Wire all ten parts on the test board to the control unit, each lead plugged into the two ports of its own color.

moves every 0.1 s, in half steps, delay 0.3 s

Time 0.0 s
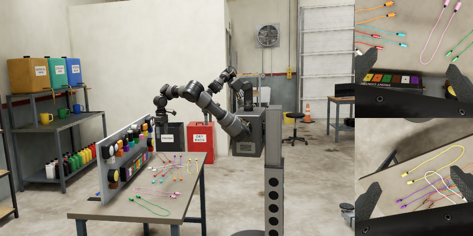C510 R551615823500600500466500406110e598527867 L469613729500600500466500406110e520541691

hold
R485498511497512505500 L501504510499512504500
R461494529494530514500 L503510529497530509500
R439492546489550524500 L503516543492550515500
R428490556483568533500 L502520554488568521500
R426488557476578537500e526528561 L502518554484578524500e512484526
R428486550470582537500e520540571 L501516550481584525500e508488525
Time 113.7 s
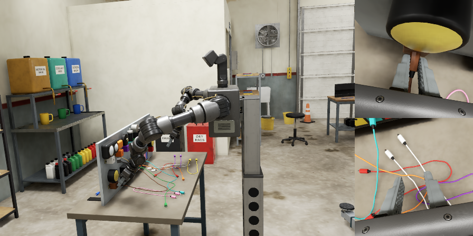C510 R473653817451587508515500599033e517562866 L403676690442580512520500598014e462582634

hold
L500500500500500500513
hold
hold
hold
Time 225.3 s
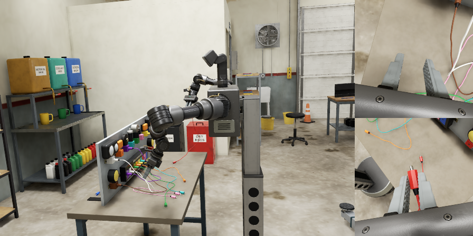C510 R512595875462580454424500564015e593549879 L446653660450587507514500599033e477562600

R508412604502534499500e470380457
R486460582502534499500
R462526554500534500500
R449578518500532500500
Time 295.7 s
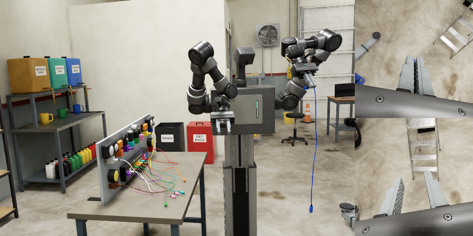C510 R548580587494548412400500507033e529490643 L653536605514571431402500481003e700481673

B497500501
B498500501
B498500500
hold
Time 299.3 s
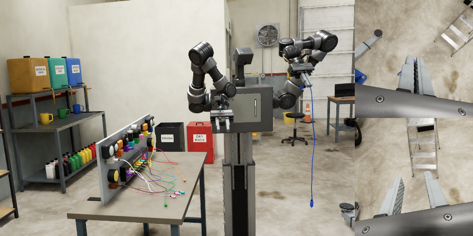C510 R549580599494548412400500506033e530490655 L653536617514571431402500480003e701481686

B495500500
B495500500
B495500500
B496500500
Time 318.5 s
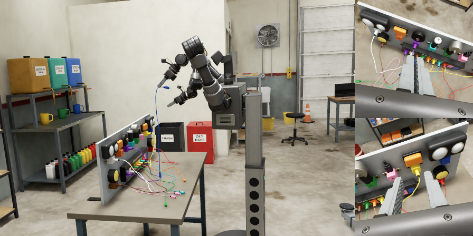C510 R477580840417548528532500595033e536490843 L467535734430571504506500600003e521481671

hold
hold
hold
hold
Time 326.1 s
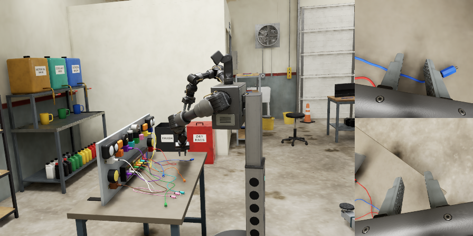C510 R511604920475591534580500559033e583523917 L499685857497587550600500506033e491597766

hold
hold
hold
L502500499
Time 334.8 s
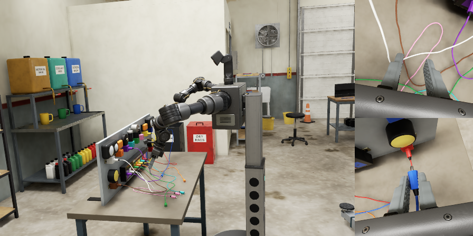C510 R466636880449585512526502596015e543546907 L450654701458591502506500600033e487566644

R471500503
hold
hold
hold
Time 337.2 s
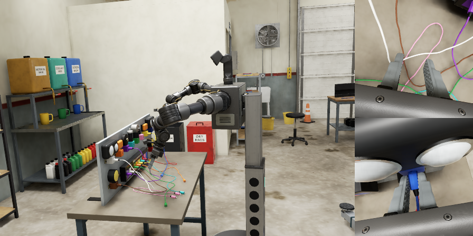C510 R442635885441580512520500598015e533551900 L449654701458591502506500600033e487565643

hold
hold
R506494500
R520476496
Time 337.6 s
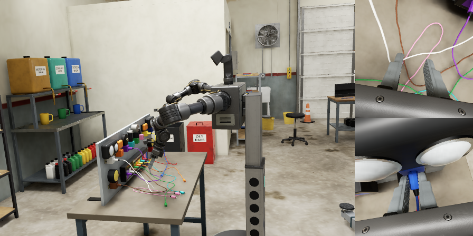C510 R442635885441580512520500598023e533551900 L449654701458591502506500600033e487566643

R541454491
R579444484499498498500e553450534
R609452474498496494506e565448538
R623478453499486484500e548458525
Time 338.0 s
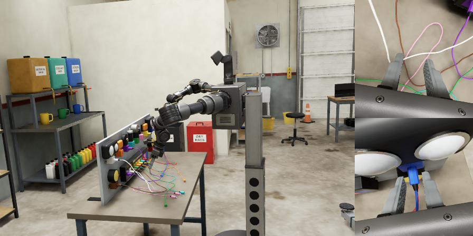C510 R445632885441580512520500598027e535550901 L449654702458591502506500600033e487566644

R618506429499474469500e518468505 L502498499
R588528399501464462500e476478476
R555538376503458463500e440486450
R529544359502452468500e417498430
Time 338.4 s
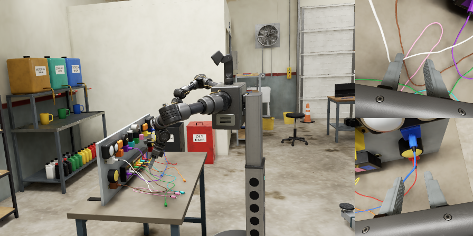C510 R465625878445583509514499599033e545541908 L450654702458591502506500600033e487566644

R518544356504446472500e415504422
R512542358502442479500e417514417
R512542360501440483500e425518417
R509540361499440490500
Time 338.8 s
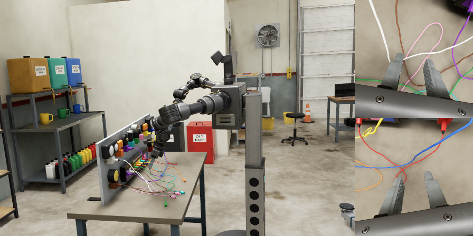C510 R476632853466594497484497599033e536538900 L449654701458591502506500600033e487566644

R508542359496438495500
R502544361492438502500
R498552362489438506500
R484568377484442509500e462568439
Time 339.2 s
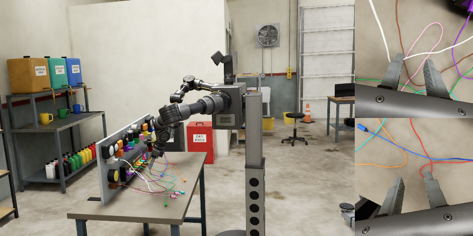C510 R478640829478597488450500587033e521541883 L450654701458591502506500600033e487566644

R471584394478446511500
R456602421475450514500
R448612443471456515500
R449610457469464516500
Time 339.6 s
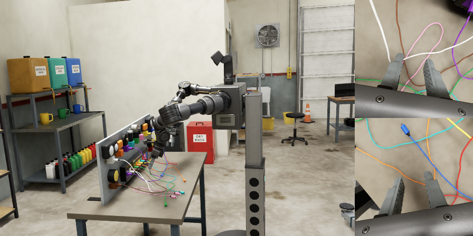C510 R476652799484594471416503554033e511552868 L450654701458591502506500600033e487566644

R457596463471472513500
R471576467478482511500
R483554472485490507500
R491528484491496505500
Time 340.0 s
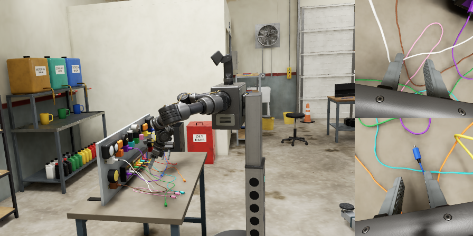C510 R467673787488586450404502527033e509574862 L449654701458591502506500600033e487566644

R496512495
hold
hold
hold
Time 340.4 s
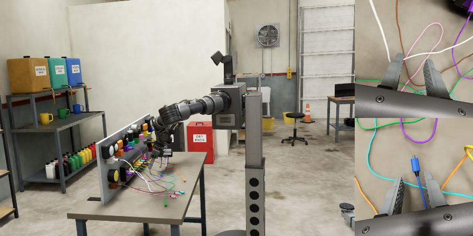C510 R464683782489580441402501520033e510588856 L450654701458591502506500600033e487566644

R496520487500502500494
R493538471
R492550463502502499500
R491546465
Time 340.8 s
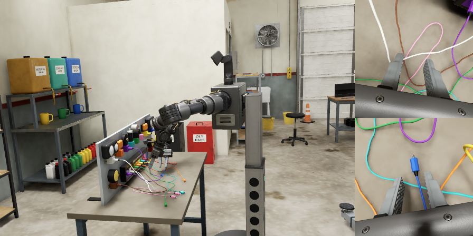C510 R463683782488580441402500520033e510588856 L450654701458591502506500600033e487566644

R493538473
R496526480
R497512490
R501504496498500501481
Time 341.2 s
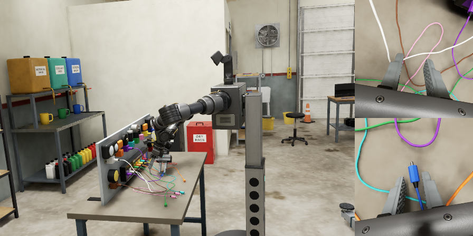C510 R462691776488580442402500521027e510595847 L450654701458591502506500600033e487566644

hold
hold
hold
hold
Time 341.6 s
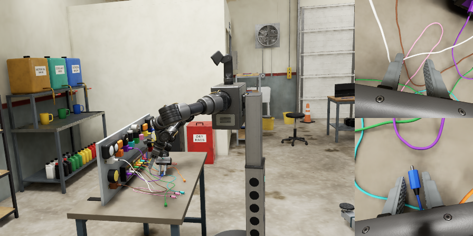C510 R461695773487580441402500521027e511598843 L450654701458591502506500600033e487566644

hold
R501496502
R501470502
R498436501
R500398500
R505376503504504499500
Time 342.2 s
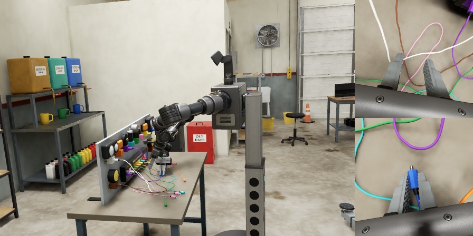C510 R461694773487580441402500521015e511598843 L450654701458591502506500600033e487566644

R514364506513516494500
R526368515523532486500e481370519
R544384532528548483500
R557404555528558483500
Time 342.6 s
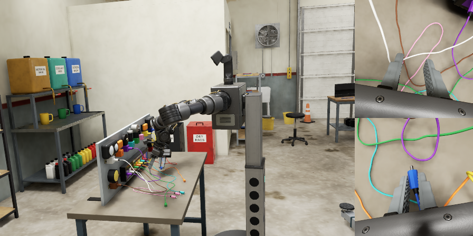C510 R461677773486580442403500523015e508585851 L449654701458591502506500600033e487566644

R556434591525566486500
R545460624520574490500
R532488643513580494500
R519504647508582500500e528488569
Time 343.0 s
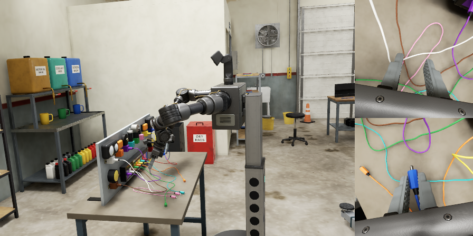C510 R469654779480590461413503550015e506562856 L450654701458591502506500600033e487566644

R495524642504582507500e525508559
R468542632500580515500e520532550
R439564605499574523500e510562526
R415576581496566528500e503578501
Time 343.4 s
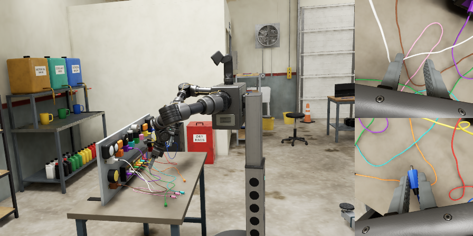C510 R476649805469594483450500586015e511555869 L450654702458591502506500600033e487566643

R397584560498556534500e494590481
R391582547498546534500e493588471
R398568534500528525500
R407554525
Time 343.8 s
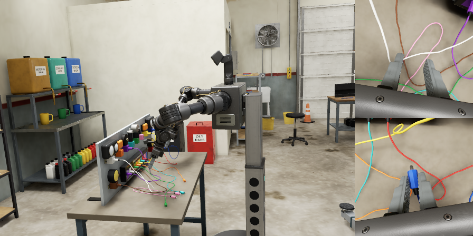C510 R465659826453588501498497600015e514564875 L450654701458591502506500600033e487566643

R425532515
R447516511
R470504503
R490502501
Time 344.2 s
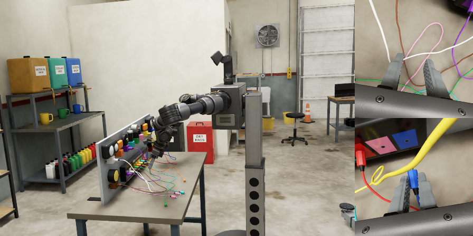C510 R447672834441580513520500598015e512578869 L449654701458591502506500600033e487566644

hold
hold
hold
R492500500501500502500
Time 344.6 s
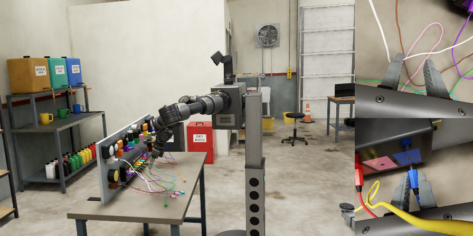C510 R438675836440579512520500598015e511581866 L449654701458591502506500600033e487566644

R484500503
R480500504501500502500
R482498504
R482498504
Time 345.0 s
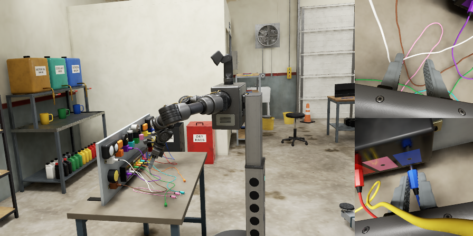C510 R437675836440579512520500598015e511581866 L450654701458591502506500600033e487566644

R480498504
R475498506499500504500
R467498508500500508500
R467498508
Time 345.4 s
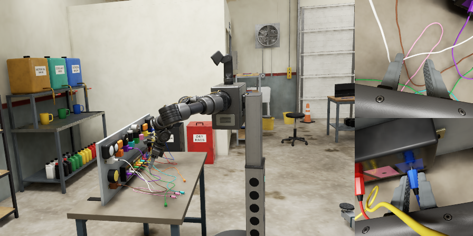C510 R434675836440579513520500598015e511582864 L450654701458591502506500600033e487566644

R471498507
hold
R473498508
R489498506501502504500
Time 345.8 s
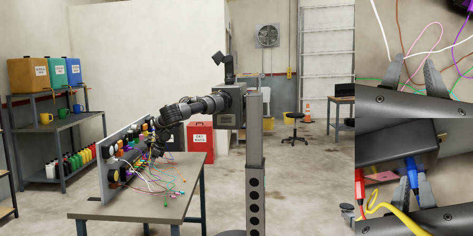C510 R432675837439578512519500598015e511582863 L450653701457590502506500600033e487566644

R503498501501502502500
R504498501
hold
hold
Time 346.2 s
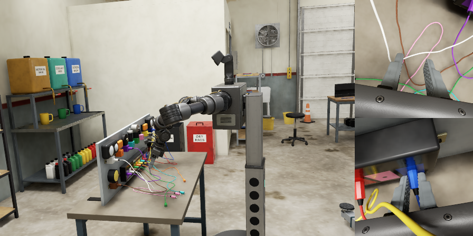C510 R432675837439578512520500598015e511582863 L450654701458591502506500600033e487566644

hold
R504498501
L501500502
hold
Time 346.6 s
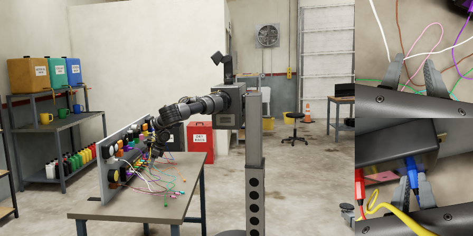C510 R432675837439578513520500598015e511582863 L450654701458591502506500600033e487566643

R504498501499500498512 L502498499
L502498499
hold
hold
